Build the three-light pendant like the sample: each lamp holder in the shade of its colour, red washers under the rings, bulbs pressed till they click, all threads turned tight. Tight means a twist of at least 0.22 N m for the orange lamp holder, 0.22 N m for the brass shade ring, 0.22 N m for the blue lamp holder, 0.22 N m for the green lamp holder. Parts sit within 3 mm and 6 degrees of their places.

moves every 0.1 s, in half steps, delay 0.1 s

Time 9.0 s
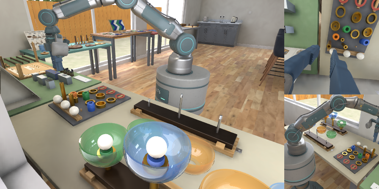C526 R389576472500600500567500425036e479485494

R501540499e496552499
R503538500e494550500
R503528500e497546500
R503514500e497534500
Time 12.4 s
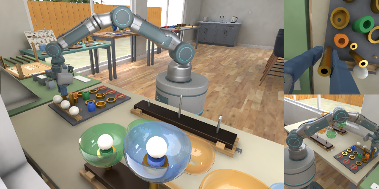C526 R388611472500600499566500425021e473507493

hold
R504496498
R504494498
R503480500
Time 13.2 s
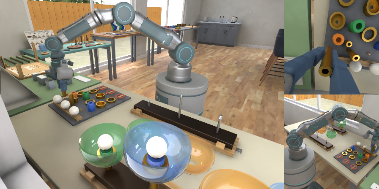C526 R389602471500600499566500425021e475503493

R574436472
R590444464
R594452463
R595458464
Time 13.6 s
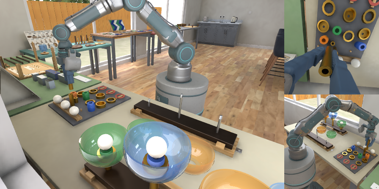C526 R405589465499600500566500425021e488487492

R595462464
R597464463
R598464461
R600466463
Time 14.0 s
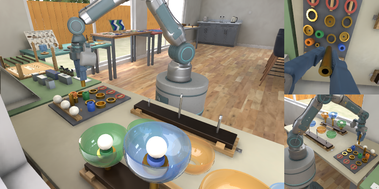C526 R426581457499600500566500425021e503474491

R600468463
R600470463
R598470461
R598472461
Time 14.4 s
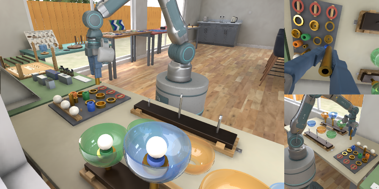C526 R448575449499600500566501425021e519465491

R600472463
R600472463
R600472463
R600474463
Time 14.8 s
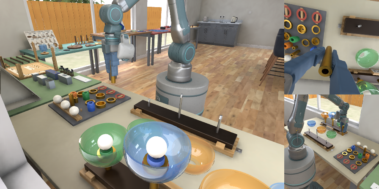C526 R469569441499600500566501425021e533460493

R598474461
R598472461
R600472463
R600474463
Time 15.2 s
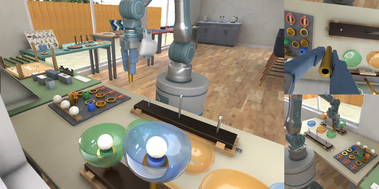C526 R490564433499600500566501425021e545457497

R600474463
R598474461
R600474463
R600476463
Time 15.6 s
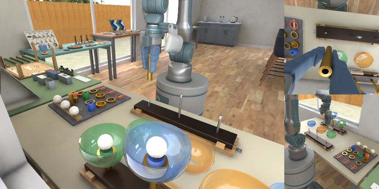C526 R512559424499600500566501425021e552455501

R600476463
R598476461
R593480464
R574490472
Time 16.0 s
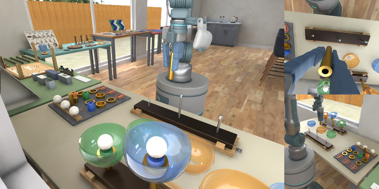C526 R533554416498600500566501425021e556455502

R551500482
R525508491
R508512497
R501510501
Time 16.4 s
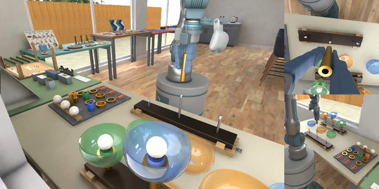C526 R542555413499600500566501425021e557455500

R501506501
R501502501
R500500503
hold
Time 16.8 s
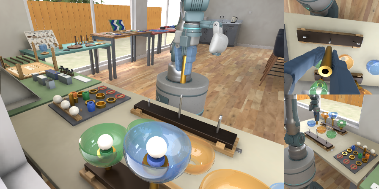C526 R542557413499600500566500425021e557455499

hold
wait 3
R499498504
hold
hold
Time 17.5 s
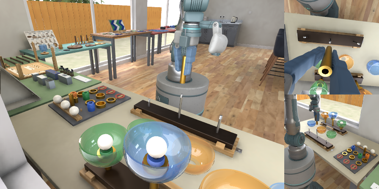C526 R542557413500600500566500425021e557455499

R502496504
hold
R502498504
R502510504
R503520506
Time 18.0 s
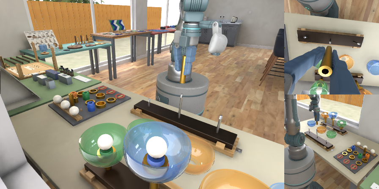C526 R542557413499600500566500425021e557455499

R504520504
R504512504
R502506504
hold
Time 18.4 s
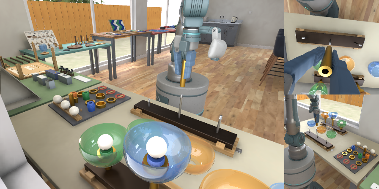C526 R542562414499600500566501425021e557455498

hold
hold
R504514507
R507530513
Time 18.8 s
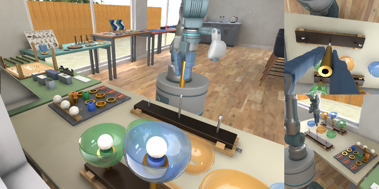C526 R542562414499600500566500425021e557455498

R506538511
R503534506
R503524503
R501514501
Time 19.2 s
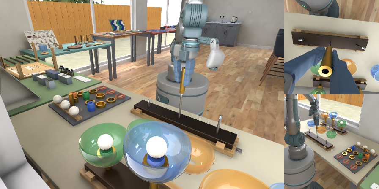C526 R543571415500600500566501425021e557456495

R500508503
R500506503
R502504504
hold
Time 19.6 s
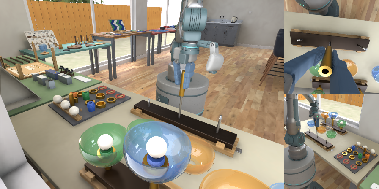C526 R543573415500600500566500425021e557456494

hold
R500496503
R500500503
R500516503
R500536503
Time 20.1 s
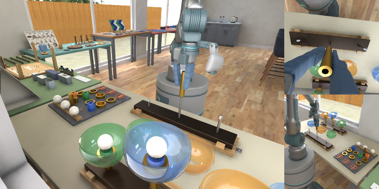C526 R543574415500600500566500425021e556456494

R501550501
R501554501
R500556503
R500554503
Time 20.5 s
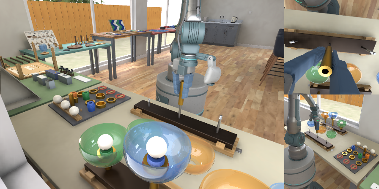C526 R543586415500600500566501425021e555458487

R500554503
R501554501
R500546503
R500534503
